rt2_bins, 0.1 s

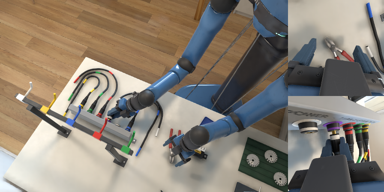R 701 -140 855, 76 -26 -60, 39 -56 73, 21. L 544 179 875, 40 -4 -91, -1 -100 4, 94. Camera 721 246 1890, -19 -35 -92, -87 50 -1

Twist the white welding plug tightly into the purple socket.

0 130 130 129 128 128 128 255 128 128 128 128 128 128 0
